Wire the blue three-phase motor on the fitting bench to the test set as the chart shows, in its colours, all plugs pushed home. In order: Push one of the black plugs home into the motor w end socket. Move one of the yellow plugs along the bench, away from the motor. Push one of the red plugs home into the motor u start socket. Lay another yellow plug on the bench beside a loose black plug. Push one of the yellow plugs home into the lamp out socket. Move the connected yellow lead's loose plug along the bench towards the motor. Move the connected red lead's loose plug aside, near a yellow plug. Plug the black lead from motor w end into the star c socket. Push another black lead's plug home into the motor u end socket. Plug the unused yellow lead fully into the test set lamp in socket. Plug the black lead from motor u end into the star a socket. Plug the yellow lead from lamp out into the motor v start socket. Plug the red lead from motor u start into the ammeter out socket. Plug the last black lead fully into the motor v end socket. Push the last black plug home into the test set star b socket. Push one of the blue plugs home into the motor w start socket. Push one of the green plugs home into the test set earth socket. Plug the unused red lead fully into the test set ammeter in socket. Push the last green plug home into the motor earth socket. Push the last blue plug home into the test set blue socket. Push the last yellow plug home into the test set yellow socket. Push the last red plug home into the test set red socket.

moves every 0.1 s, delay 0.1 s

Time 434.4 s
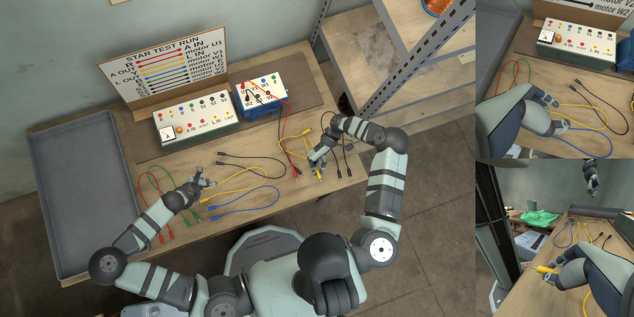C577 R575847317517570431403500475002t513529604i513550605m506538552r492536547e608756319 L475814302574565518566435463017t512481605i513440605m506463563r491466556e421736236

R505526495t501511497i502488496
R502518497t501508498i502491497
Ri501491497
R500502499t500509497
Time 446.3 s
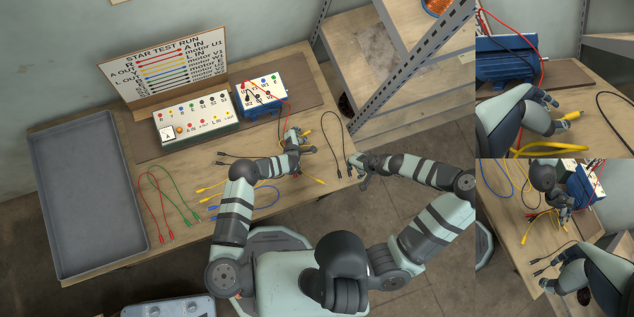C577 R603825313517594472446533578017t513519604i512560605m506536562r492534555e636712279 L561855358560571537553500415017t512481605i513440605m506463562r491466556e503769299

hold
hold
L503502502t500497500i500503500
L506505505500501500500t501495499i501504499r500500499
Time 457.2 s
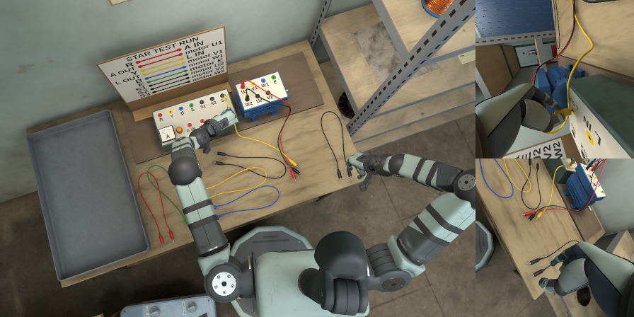C577 R603825313517594472446533578017t513519604i512560605m506536562r492534555e636712279 L488832372496568573403513482000t510469603i513451605m506462552r491463546e464747296

hold
hold
L500500499t503491497i502509497
L500499500t499500500i500501500
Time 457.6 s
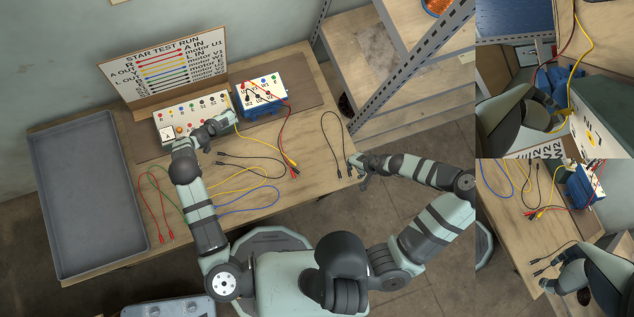C577 R603825313517594472446533578017t513519604i512560605m506536562r492534555e636712279 L488832372496568573403513482000t510469603i513451605m506462552r491463546e464747296

L501495502498505505500t500501500i500499500
L502490503497509510500
L502489504498507507500t500500499i499499500
L502491502t500500499
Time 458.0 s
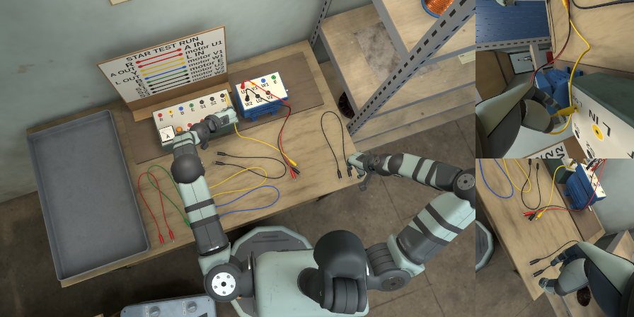C577 R603825313517594472446533578017t513519604i512560605m506536562r492534555e636712279 L488830373495570572401504490004t511472604i514449605m506462552r491463546e466744297

Lt500502500i500497500
L500498499
Lt500503501m500500502r500501502
Lt502499501i500505500m500501510r500503509
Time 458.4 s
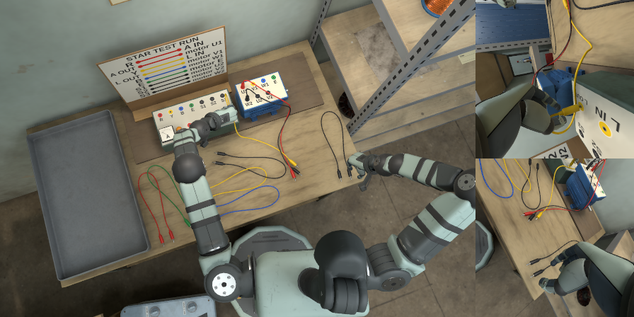C577 R603825313517594472446533578017t513519604i512560605m506536562r492534555e636712279 L489828373496570571400503491006t510473604i513447605m506462552r491464547e467743297

Lt502497501i500504500
Lt502495500i500505500
Lt501495500i500505500
Lt501500500i501505500
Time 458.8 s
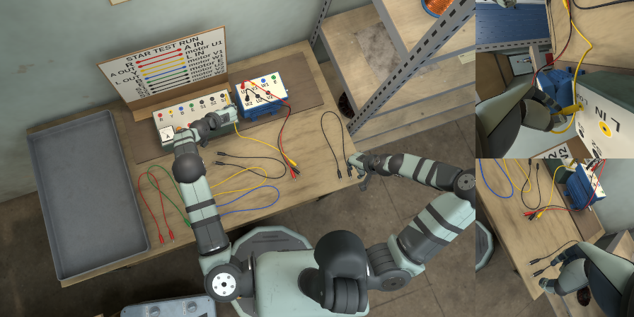C577 R603825313517594472446533578017t513519604i512560605m506536562r492534555e636712279 L489828373496570571401503491001t512471605i513451606m506463562r492467555e467743297

Li501506500
Lt501496499i501503499
Lt501490497i501506497m500500498r500500498
Lm500500497
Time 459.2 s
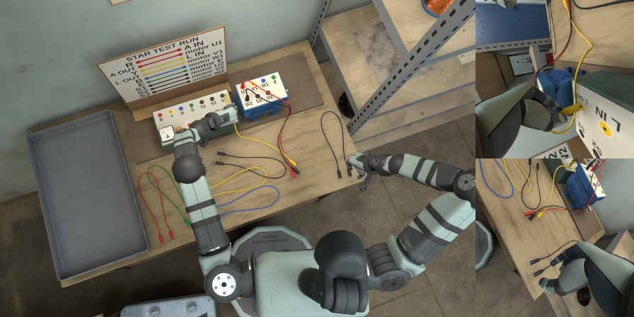C577 R603825313517594472446533578017t513519604i512560605m506536562r492534555e636712279 L489828373496570571401504491000t512471605i514454606m506463562r491466555e467743297

Lr500500497
Lt501493498i501507498m500500497
Lr500500498
Lm500500497r500500498
Lr500500498
Lt501492498i501508497m500500497r500500498
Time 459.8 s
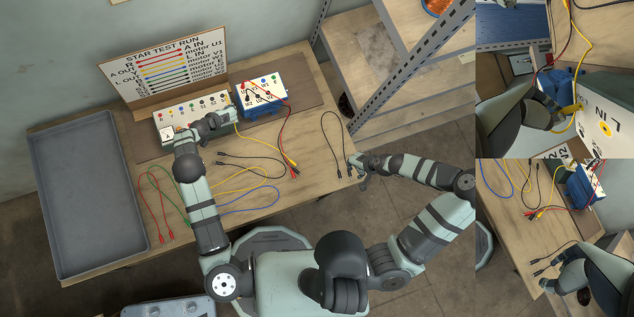C577 R603825313517594472446533578017t513519604i512560605m506536562r492534555e636712279 L489828373496570571401503491000t512468604i514455605m506463557r492466551e467743297

Lr500499498
Lm500500498r500499498
L499500499t502491497i502508497m500499498
L498500499i502509497r500499498
L497502500
L497506500t502490497i501510496r500499499
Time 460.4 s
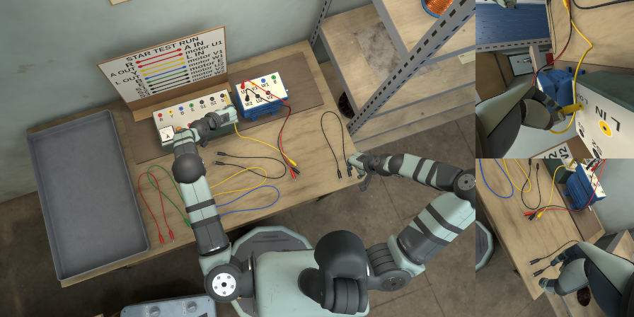C577 R603825313517594472446533578017t513519604i512560605m506536562r492534555e636712279 L488828374496570571400504491000t512467604i515455605m506462553r491465548e467743297

L498509499t502489496i501512495
L497511499t502488495i502513494r500499500
L497510498
L497508496
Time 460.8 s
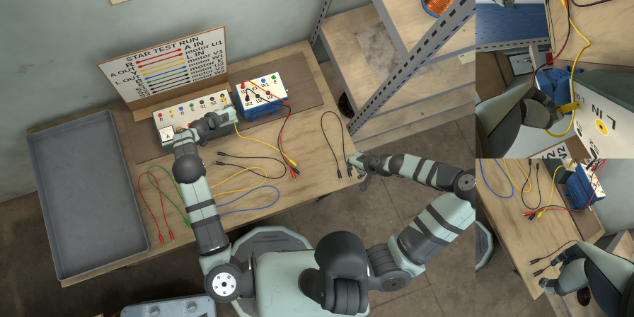C577 R603825313517594472446533578017t513519604i512560605m506536562r492534555e636712279 L488830375496570572401504491000t511463603i514458604m506462553r491464547e466746297

Lt504492497
L496505494
hold
hold
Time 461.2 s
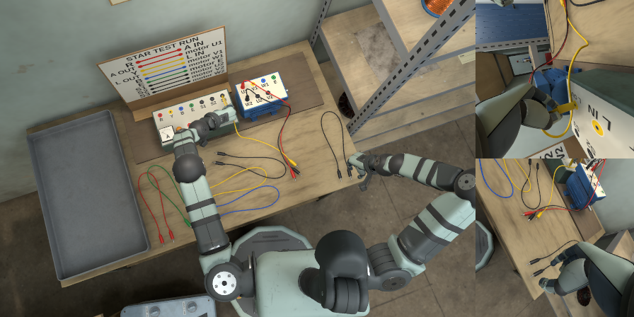C577 R603825313517594472446533578017t513519604i512560605m506536562r492534555e636712279 L488831375496569572401504491000t509462602i515457605m506462553r491464547e466746297

hold
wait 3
L499502497
L500500498
L500500498
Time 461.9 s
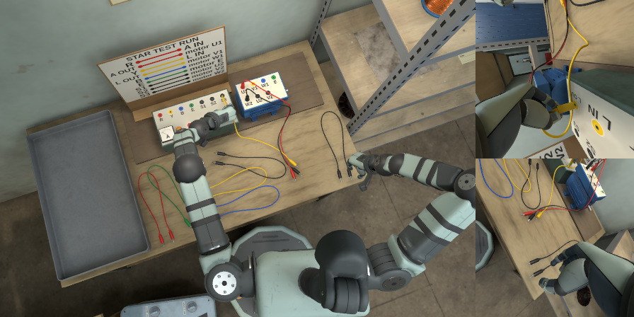C577 R603825313517594472446533578017t513519604i512560605m506536562r492534555e636712279 L488831375496570572401504491000t509462602i515457604m506462553r491464547e466746297

hold
L499500497
hold
Li501511495
Lt505498499i500506497m500501502r500501502
Lt504507502i499496500m500500505r500501504
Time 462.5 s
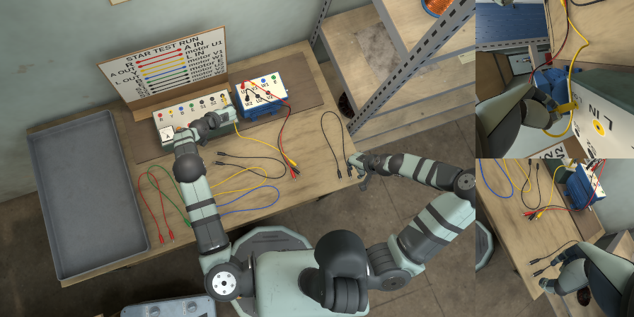C577 R603825313517594472446533578017t513519604i512560605m506536562r492534555e636711279 L488831375496570571401504491000t509462602i516458604m506462553r491464547e467746297

Lt504513502i498488501m500501508r500502507
Lt503513502i498488501m499500508r500502506
Lt502510501i498490501m499500507r500501504
Lt500504500i498496500m500500503r500500502
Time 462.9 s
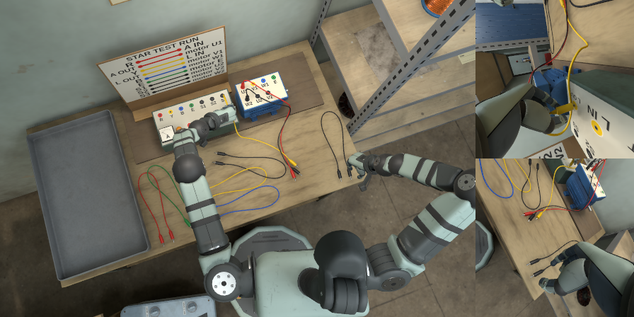C577 R603825313517594472446533578017t513519604i512560605m506536562r492534555e636711279 L488831374496570571401503491007t512474604i514447605m505463561r492466554e466746297

Lt500501500i499499500
Lm500500499
hold
L500499499
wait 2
L500498497
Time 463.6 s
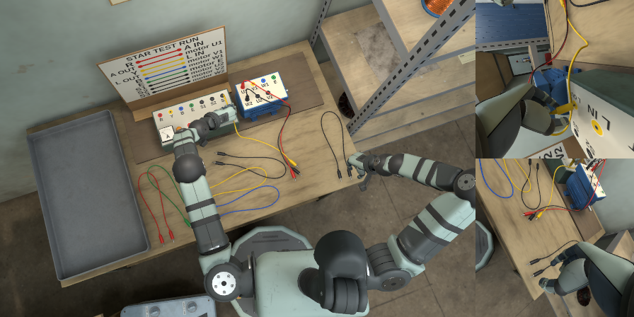C577 R603825313517594472446533578017t513519604i512560605m506536562r492534555e636712279 L488831375496570571401503491011t513477604i512445605m505463562r492466555e466746297

L501496495
L501494494
L501493494
L501494495
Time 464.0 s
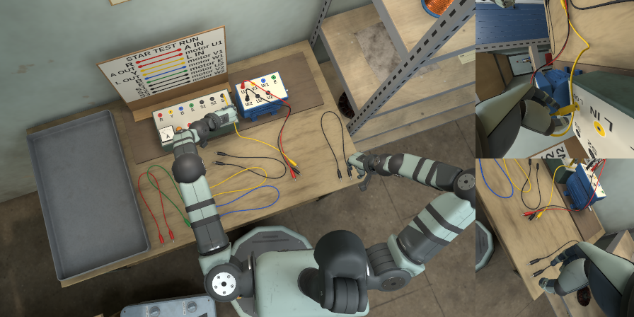C577 R603825313517594472446533578017t513519604i512560605m506536562r492534555e636712279 L488830373496570571401503491011t513477604i512445605m505463562r492466555e467744297

L500496496
L500498497
hold
hold
hold
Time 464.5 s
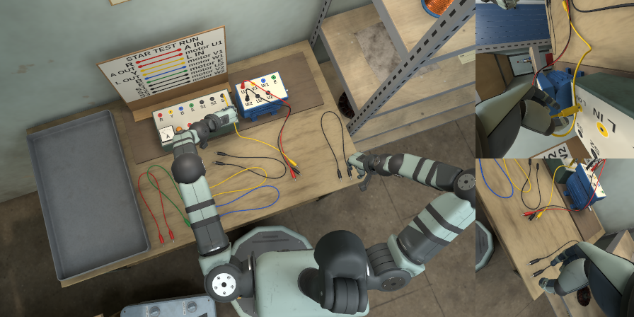C577 R603825313517594472446533578017t513519604i512560605m506536562r492534555e636712279 L488828372496570571401503491011t513477604i512445605m505463562r492466555e467742296

hold
L501499501i500501500
L501499503t500499500i500502500
L501499502t500496500i501505500
Li501505500
Lt500496500i501505500
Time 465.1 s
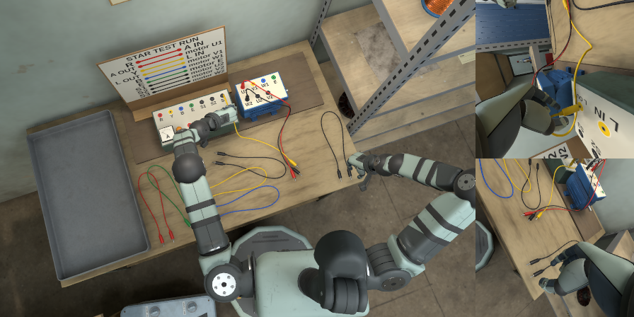C577 R603825313517594472446533578017t513519604i512560605m506536562r492534555e636712279 L489828373496570571401503491008t513476604i513447605m505463562r492466555e467743297

Lt500496500i500505500
Lt500496500i500505500
Lt500496500i500505500
Lt500501500i501505500
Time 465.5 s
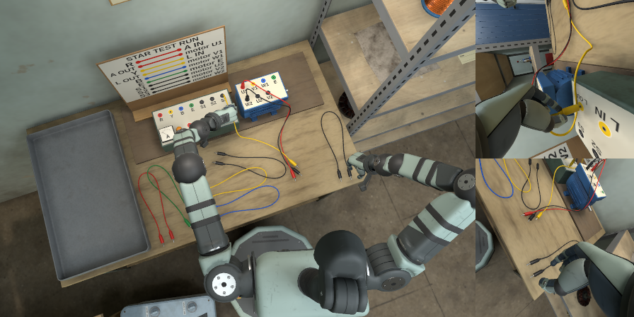C577 R603825313517594472446533578017t513519604i512560605m506536562r492534555e636712279 L489828373496570571401503491001t513471604i513453606m505463562r492466555e467742297

Lt501496499i501505498
Lt501494498i501506497m500500497r500500497
Lt501492498i501504498
Lt501490498i501507498
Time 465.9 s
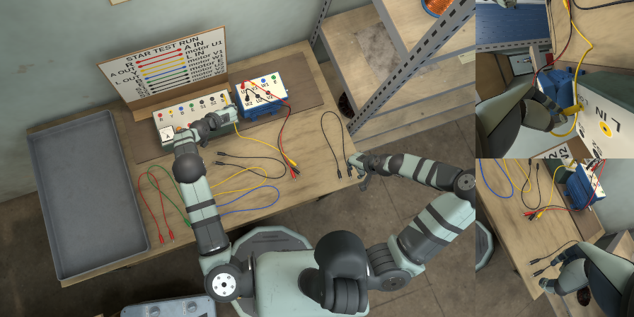C577 R603825313517594472446533578017t513519604i512560605m506536562r492534555e636712279 L489828373496570571401504491000t513472605i514457605m505463562r492466555e467742297

Lm500500497r500500498
Lt501489497i501508497r500500498
Lt501488496i502510496m500500497r500500498
Lt501486496i502512496m500500497r500500498
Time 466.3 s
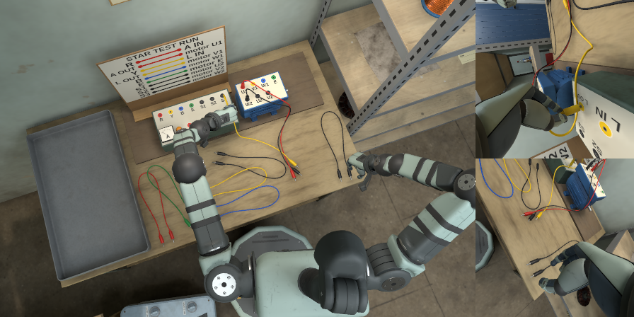C577 R603825313517594472446533578017t513519604i512560605m506536562r492534555e636712279 L489828373496570571401503491000t512471605i514456606m505463558r492466551e467742297

Lt501491498i502508497r500500498
Lt501489497i502511496m500500498r500499498
L499500498t501491497i501510496
L499502497t501489497i501511496r500499499
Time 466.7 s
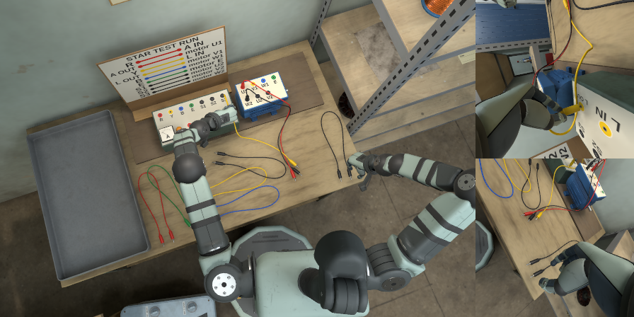C577 R603825313517594472446533578017t513519604i512560605m506536562r492534555e636712279 L489828373496570571401504491000t512470605i514455606m505463555r492466549e467742297

L499504497t501488496i502513495m500499499r500499499
L498506497t502487496i503514495
L498509496t503486495i503516494r500499499
L497511496t503484494i503518492m500500499
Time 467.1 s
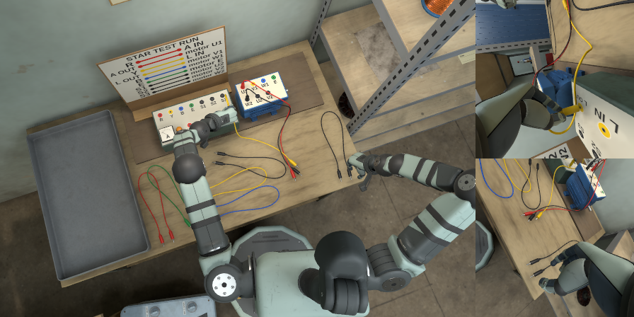C577 R603825313517594472446533578017t513519604i512560605m506536562r492534555e636712279 L489829373496569572400504491000t511469605i514455606m505462554r491464548e467743297

L496513496
L495512497
L494512497i503518493
L494512496
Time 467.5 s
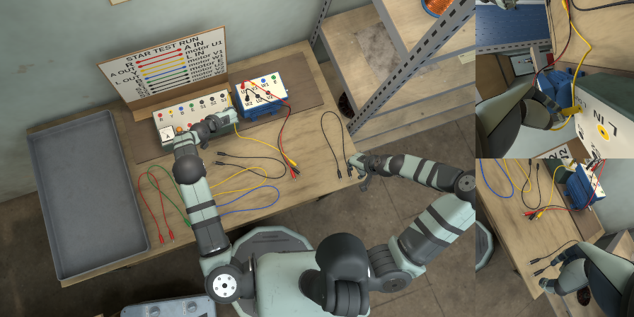C577 R603825313517594472446533578017t513519604i512560605m506536562r492534555e636712280 L489829372497569573401505491000t510468604i514455606m505462553r491464547e466744297

hold
hold
Lt504490497i502513495
Lt503492498i501511497m500500502r500501501
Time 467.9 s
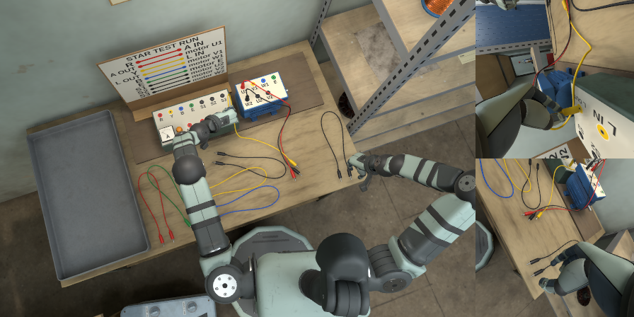C577 R603825313517594472446533578017t513519604i512560605m506536562r492534555e635712280 L489829372497569573401505491000t510468604i514455606m505462553r491464547e466744297

Lm500501503r500501502
Lt504490497i501513495
Lt505488496i502514495
Lt505487496i503515495
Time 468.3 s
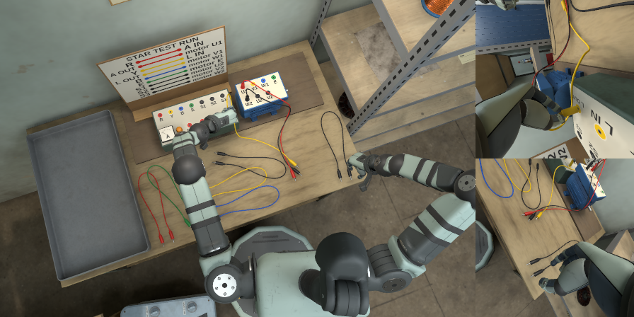C577 R603825313517594472446533578017t513519604i512560605m506536562r492534555e635712280 L488830372497569572401505491000t508470605i514455606m505463555r492465549e466744297

Lt505485495i503515494m500500499
Lt505484495i503516494r500500499
Lt504482494i501517493m500499498
hold
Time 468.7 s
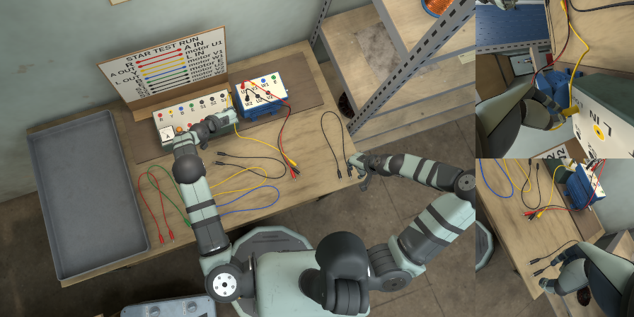C577 R603825313517594472446533578017t513519604i512560605m506536562r492534555e636712279 L488830372496569572400504491000t509470605i513455606m505463555r492465549e466744297

L496507498
Li503518493m500500499r500499499
L496507499
L496508500
